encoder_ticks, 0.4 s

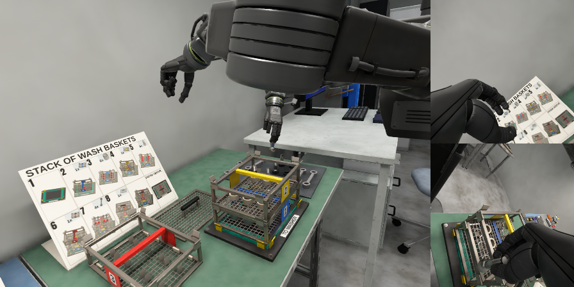R joints 73 44 -83 104 107 -63 -73, 451 -72 223, 18 10 -98, -50 87 -1, 6, tips 13 29 104, 20 47 105, 6 48 105, -9 35 47, -18 34 43. L joints 111 71 -99 120 53 -60 60, 560 279 431, 37 0 -93, -93 0 -37, 26, tips 12 -20 105, 20 -59 105, 5 -58 105, -9 -34 56, -18 -33 50. Torso joints 859. Base. Camera 97 729 502, 58 -75 -31, -80 -59 -8
2883,2549,1105,3231,3265,1334,1222,6,13,29,104,20,47,105,6,48,105,-9,35,47,-18,34,43,3315,2854,926,3412,2656,1364,2728,26,12,-20,105,20,-59,105,5,-58,105,-9,-34,56,-18,-33,50,859,0,0,2048

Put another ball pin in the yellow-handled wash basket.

2920,2330,1088,3132,3206,1366,1357,0,13,38,101,19,43,104,5,43,104,-9,35,47,-18,34,43,3315,2855,926,3412,2656,1365,2728,26,13,-20,105,20,-60,105,5,-58,105,-9,-34,56,-17,-33,50,859,0,0,2048
